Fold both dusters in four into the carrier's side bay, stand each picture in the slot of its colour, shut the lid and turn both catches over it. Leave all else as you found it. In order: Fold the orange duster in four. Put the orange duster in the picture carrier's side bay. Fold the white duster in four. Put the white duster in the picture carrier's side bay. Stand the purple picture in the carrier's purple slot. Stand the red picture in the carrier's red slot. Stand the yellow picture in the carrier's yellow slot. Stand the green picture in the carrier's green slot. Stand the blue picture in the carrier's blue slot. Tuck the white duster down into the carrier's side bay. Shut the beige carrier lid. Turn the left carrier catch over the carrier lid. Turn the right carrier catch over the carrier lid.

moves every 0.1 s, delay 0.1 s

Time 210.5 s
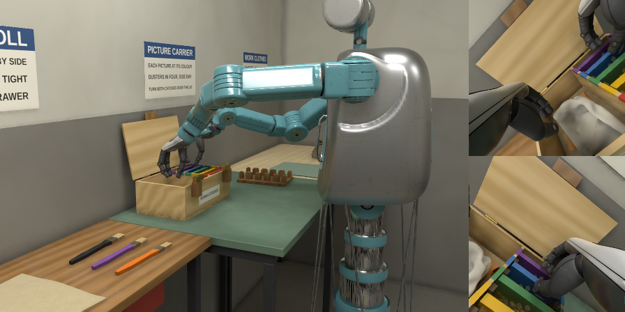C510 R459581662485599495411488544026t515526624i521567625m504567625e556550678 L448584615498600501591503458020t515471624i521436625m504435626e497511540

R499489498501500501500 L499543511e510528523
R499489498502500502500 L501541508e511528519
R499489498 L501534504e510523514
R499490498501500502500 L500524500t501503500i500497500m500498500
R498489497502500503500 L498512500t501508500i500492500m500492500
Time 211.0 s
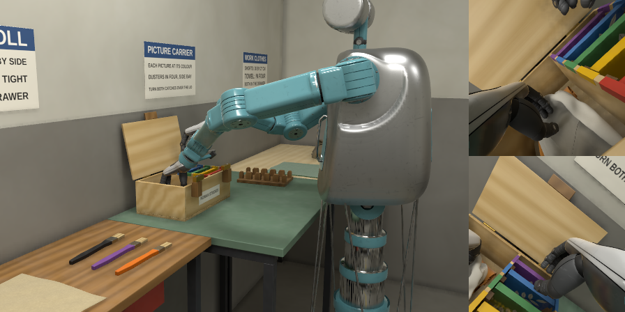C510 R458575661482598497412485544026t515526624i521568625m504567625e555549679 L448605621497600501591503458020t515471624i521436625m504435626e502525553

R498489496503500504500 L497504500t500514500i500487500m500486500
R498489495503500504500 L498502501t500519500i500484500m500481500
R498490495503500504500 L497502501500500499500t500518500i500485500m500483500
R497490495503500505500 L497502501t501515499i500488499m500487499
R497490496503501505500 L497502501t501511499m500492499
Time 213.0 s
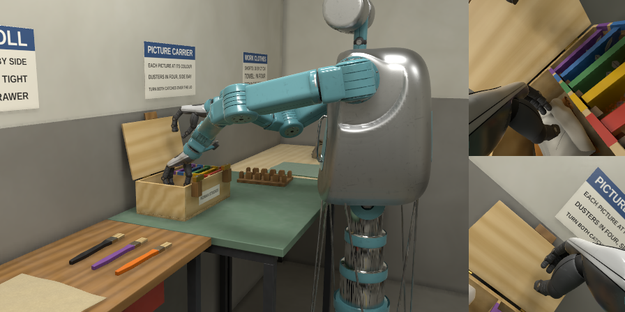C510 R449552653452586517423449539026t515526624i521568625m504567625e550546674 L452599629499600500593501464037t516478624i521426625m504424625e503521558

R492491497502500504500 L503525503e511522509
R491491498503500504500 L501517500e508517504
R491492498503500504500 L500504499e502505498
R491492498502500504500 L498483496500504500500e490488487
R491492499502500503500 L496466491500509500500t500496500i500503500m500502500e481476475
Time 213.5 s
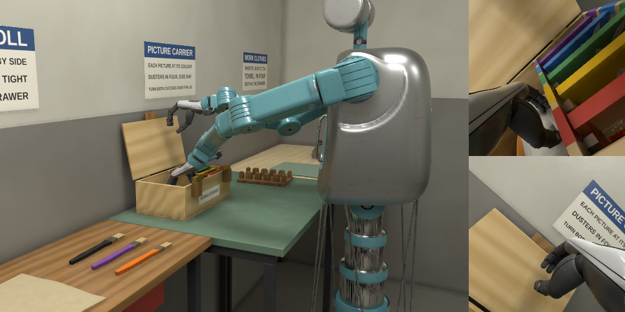C510 R444547652446582521427442536026t515526624i521568625m504567625e548544672 L454607630500600500594500466049t515486624i521421625m504421625e507529562

R491491498502500503500 L491460479500511500500t500491500i500508500m500508500e479471462
R492491498503500504500 L488462468500510499500t500488500i500512500m500512500e482472454
R492492498503500504500 L487464461500510499500t500489500i500512500m500512500e485474451
R491492499502500504500 L490465460500510499500t500498500i500505500m500505500e490474451
R491492498502500504500 L500463462500510499500t500498500i500505500m500505500e494473451
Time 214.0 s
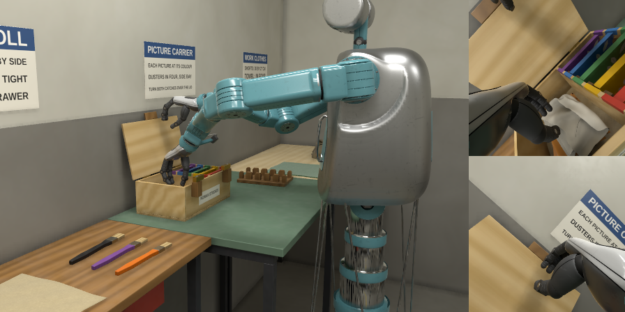C510 R440543652442578524430437534026t515526624i521568625m504567625e545541670 L450591620500600500588500452031t515476624i521430625m504430625e498516543

R491491498502501504500 L512461466500509500500t500498500i500505500m500505500e498472453
R491492498502500504500 L528470469500506500500i500505500e503478452
R491492499503500504500 L539482471t500497500i500506500m500505500e506485456
R491492499503500503500 L543493473501503501500t500496500i500505500m500505500e508494458
R491492499502500504500 L541500476503505503500i500506500m500505500e510503460
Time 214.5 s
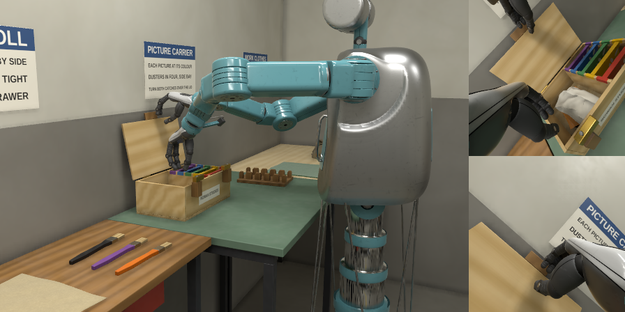C510 R435538651436572528435430531026t515526624i521568625m504567625e543539667 L458573601499600500580501440017t515472624i521440626m504439625e497504518

R491492499502500504500 L535505480506508506500t500496500i500506500m500505500e512509462
R491492499503500504500 L530506484509511508500t500496500i500506500m500505500
R493493498502500503500 L527507487509512509500t500496500m500505500
R494495499501500502500 L523507489508510508500t500496500i500503499m500504500
R495496500501501502500 L515505492506507505500t500496500
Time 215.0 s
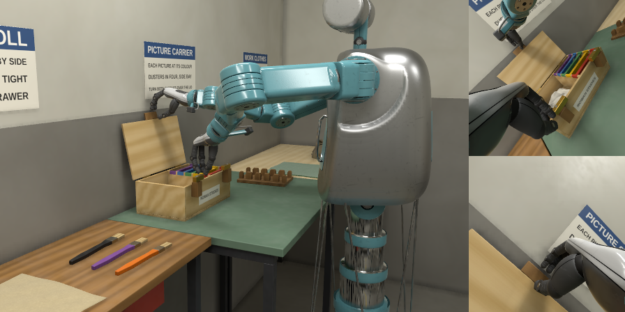C510 R430534650432566531440425528026t515526624i521568625m504567625e540536664 L476574591487598513569518430004t515466624i521448626m504447625e504509498

R496497500 L508503496503504503500t500496500
R498498500501500501500 L504502499501502501500t500496500
R499499500 L501501500t500496500
Lt500496500
Lt500497499i500502499m500501499
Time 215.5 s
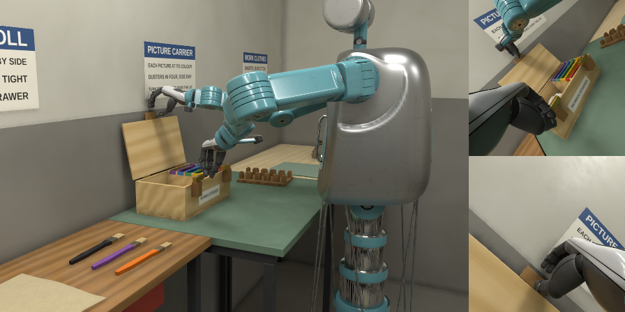C510 R428533650431564533442423527026t515526624i521568625m504567625e539535663 L480576589483597520562526426000t515461624i521449625m504449625e508513492

Lt501488496i499508497m500504498
R499504500 Lt503478490i498516493m500508496
R498510501 Lt502484494i499511496m500505498
R498514501 Lt501494498i499506498m500501500
R499513500 Lt500501500i499501500m500499501
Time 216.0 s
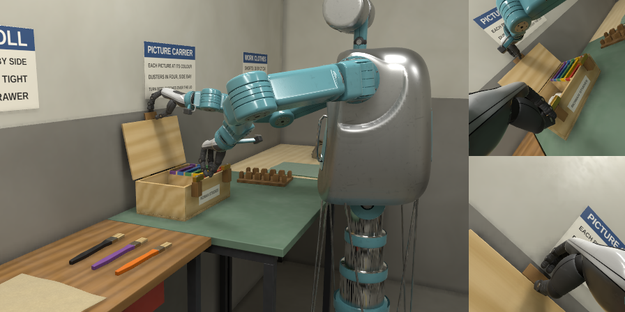C510 R428535651431564532442423527026t515526624i521568625m504567625e540535662 L480576589483597520562526426000t515457623i523450625m504452624e508513492

R501509499
R503505499
R509503496i500498500m500498500
R520500491e508510511 Lt501497499
R530500487i499495499m500496499
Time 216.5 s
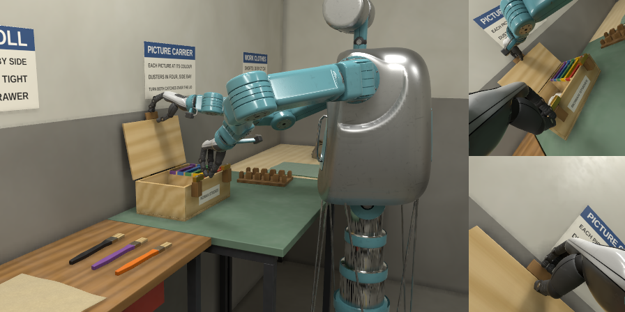C510 R430537649430564533442423527029t515526624i521571626m504571626e541537663 L480576589483597520562526426000t514460624i522450626m504451625e508513492

R535502484m500495499
R528500488499500499500i500495499m500494499
R511495495i500496499
R495493503500500499500i500497499m500494498
R486494507i500499500m500498499
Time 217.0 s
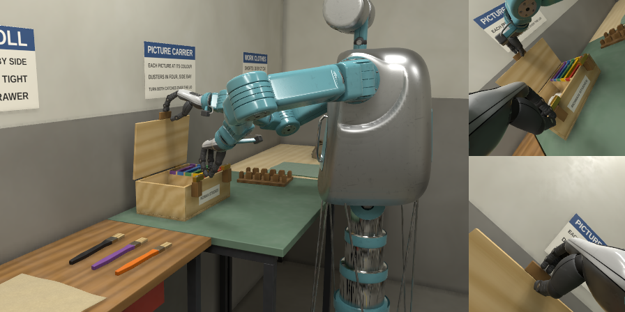C510 R442535644430564532442423527024t515526624i521565625m504566625e545543667 L480576589483597520562526426000t515459624i522450626m504451625e508513492

R486502506i500502501m500502500 Li499502499
R492512503
R503516499
R516513493e508510505
R527509488
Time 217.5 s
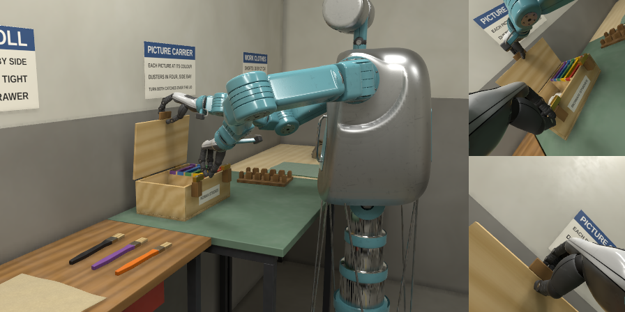C510 R439539645430564532442423527026t515526624i521567626m504567625e544543665 L480576589483597520562526426000t515459624i521450625m504451625e507513492

R534508484
R538511483
R540514482e516519502
R539519482e517519501
R537523483e518520499
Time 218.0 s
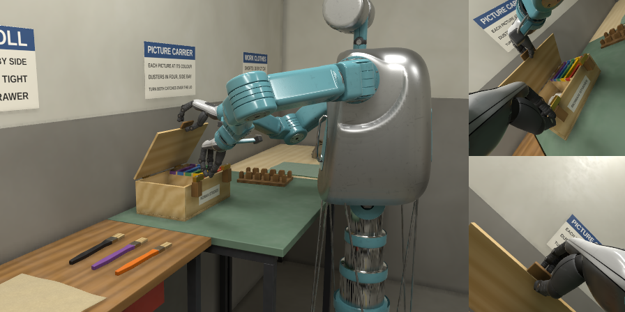C510 R458544636430564532442423527026t515526625i521567626m504567625e552552668 L480576589483597520562526426000t515459624i521450625m504451625e508513492

R535528484t500501500e519520498
R532532485
R527536488
R521540491
R516541493e517513497
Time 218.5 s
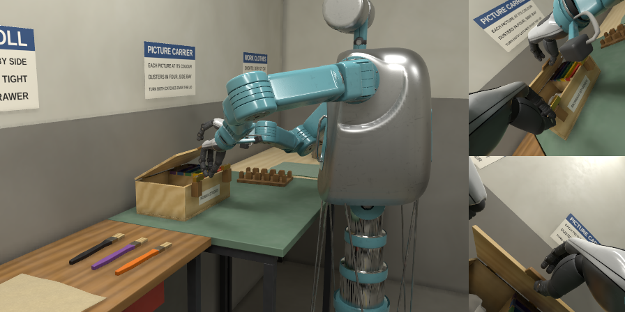C510 R474561629430564532442423527026t515525625i521567626m504567625e562562667 L480576589483597520562526426000t515459624i521450625m504451625e507513492

R511541494t501502500e514510497
R508538496t501502499e511508496
R505534497
R502527499t500502499
R501521500
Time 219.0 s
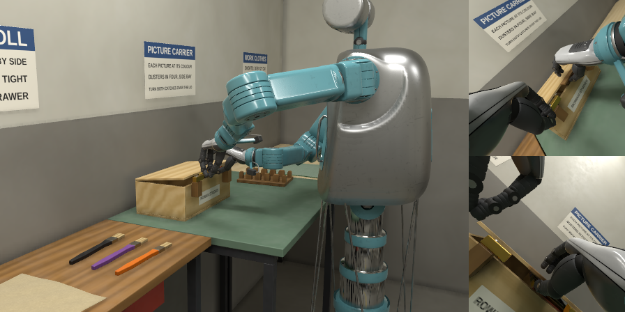C510 R479580627430564532442423527025t515526624i521567626m504567625e570568665 L480576589483597520562526426000t515459624i521450625m504451625e508513492

R500515500
R499511500
R499507500t500501500
hold
Rt500499501
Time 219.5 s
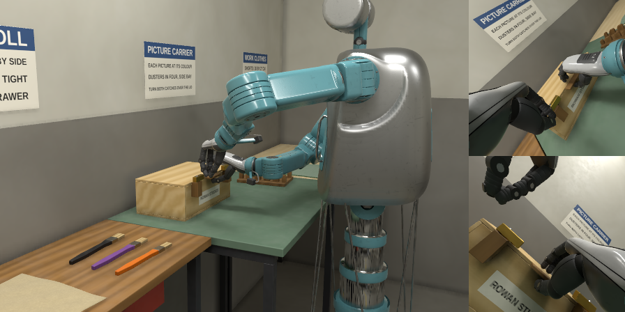C510 R479587627430564532442423527024t515527624i521567626m504567625e571569663 L480576589483597520562526426000t515459624i521450625m504451625e508513492

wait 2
R515500494 L501503506
R528500490500499499500t500504500i500496500m500498501e512505503 L501505512
R528498498498495493500t500506500i500494500m500496501 L502506515t500498499
R520495510497491486500t500506500i500494500m500495500 L502505515
R514493518496487481500t500506500i500493500m500494500 L502506515
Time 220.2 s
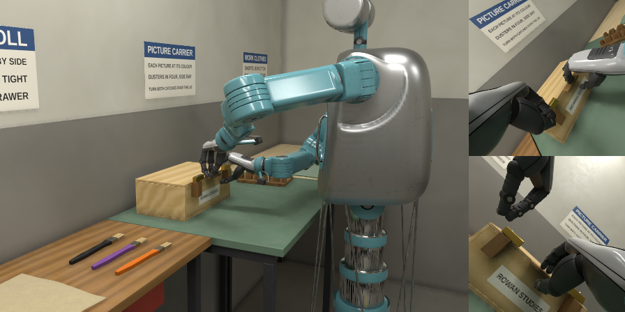C510 R487587624432567529438426526020t515529625i521564626m504565626e575570666 L480577593483597520562526426000t515459624i521450625m504451625e506515496

R511492521496485479500t500505500i500494500m500494500 L502506515
R510492522495485479500t500505500i500493500m500494500e502477545 L502506514
R509492522495485479500t500506500i500493500m500494500e499472544 L502506514e494504515
R509493522495485478500t500506499i500494499m500494499e499468541 L502506515
R509493520496486479500t500506500m500494500 L501505514
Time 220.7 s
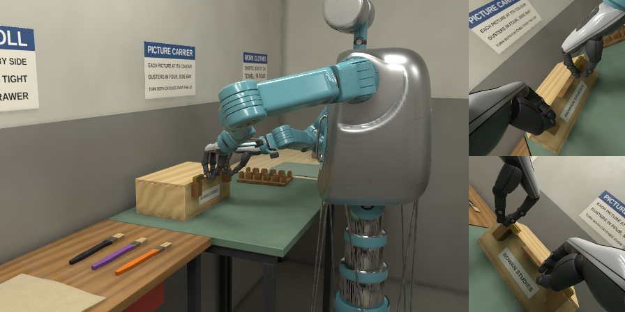C510 R495584634456590508411456511003t515537625i521554626m504556626e579561689 L482581601483597520562526426000t514460623i521450625m504451625e503518503

R506495513497491487500t500504499i500496499m500498499 L501503508
Rt501508497i500494498m500498499
Rt500504498i500496498
Rt500504499 L500500500
Ri499497499
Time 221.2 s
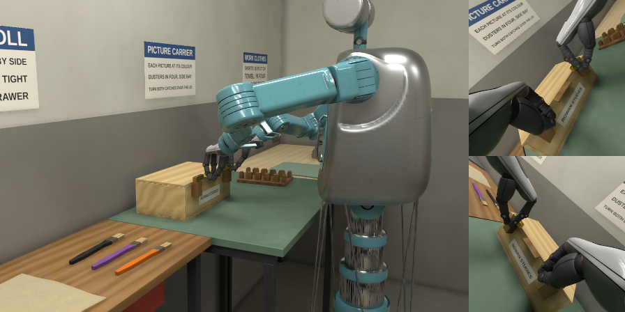C510 R498582639474597500403474500000t515542624i522551626m504551625e579552698 L482582605483597520562526426000t514460623i521450625m504451625e501519507

R495500502 L495500503
R486500505 L486500507
R480500507 L481500510
R481500507 L482500510
R483501508 L483500507
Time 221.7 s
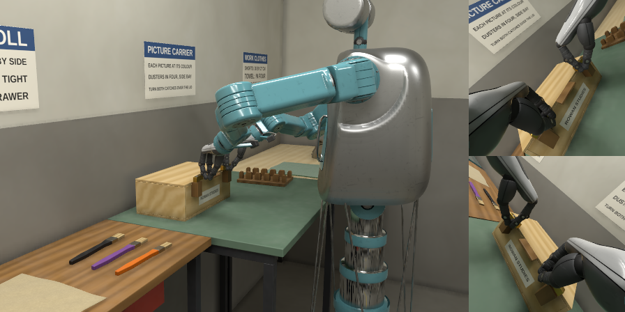C510 R493582641474597500403474500000t515542624i521552626m504550624e576551697 L477582607483597520562526426000t514460624i521450625m504452625e500519510

R485501510 L483500504t501496500i500503499
R488500513 L483500501
R493500514 L485500497
R496500513t501503499 L488500495e499495499
R498500510 L491500495e500496497
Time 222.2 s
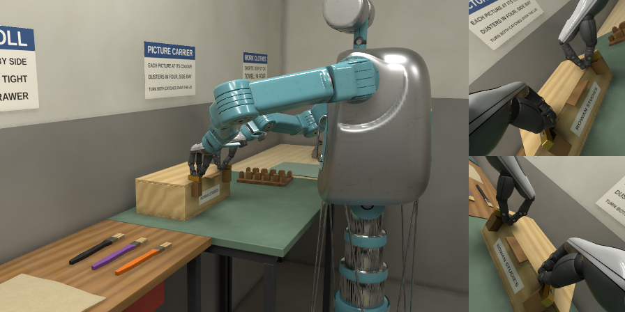C510 R486582647474597500403474500000t515542624i521552626m504550624e575549698 L469582609483597520562526426000t514459624i522450625m504451625e499517513

R499500506 L494500496e500497498
R500500503 Lt501497499i499502499e500498499
hold
Rt501505498i500495498 Li500502499
Rt501512495i499491496m500497498
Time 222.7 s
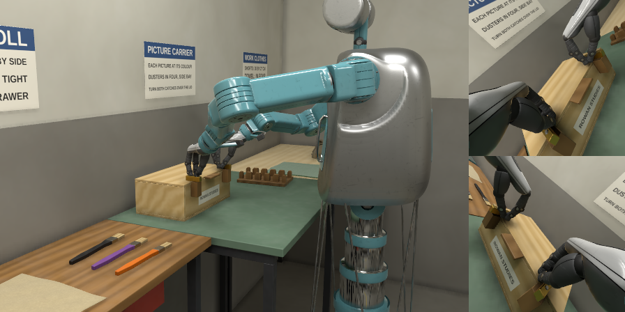C510 R486582649474596499404474499000t515542624i521551626m504551625e576549700 L467582608484597520562526426000t515459624i521449625m504450625e499516512

R500498503t502514494i499490495m500496498 L498499498
R499489501t501505498i499498499m500503500 L499488500
R500479502t501488501i500512501m500512501 L501477499m500500499
R506477509t501476502i501520501m500517501e501486511 L504475486t500504500i500496501m500495500
R513482516t501476501i500518500m500519500 L507482471t500515501i500486502m500486501
R517486523t500485500i500514499m500513500 L508488461t500523501i501479501m500482501
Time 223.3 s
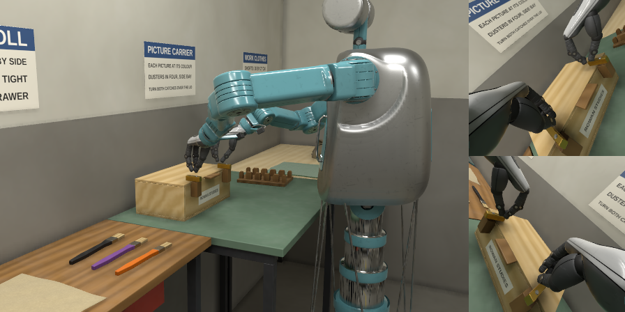C510 R487576651474597500403474500012t515534624i521561626m504561625e575545702 L467575606483597520562526426000t515459624i522448626m504449625e500511509

R519489527 L508491459t500518500i499483500m500481500e517490461
R520491530 L507491459i499489498e519488463
R520491530 L507491459e522488463
R521491530 L507492459e525490463
R519491528 L507492462e525492468
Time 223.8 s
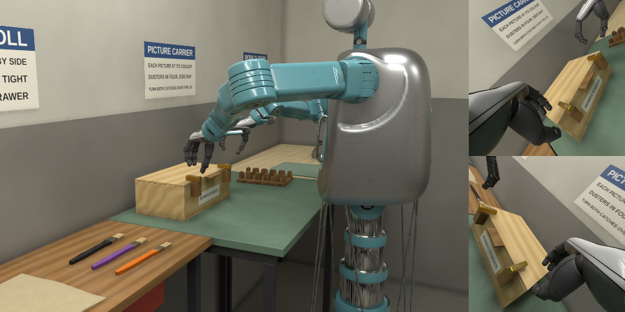C510 R497569665474596500404474500040t515519624i521574625m504574625e589537712 L471569585483596520562526426038t515480624i521427625m504426625e509506489

R512495518 L504495476
hold
hold
R499500500
hold
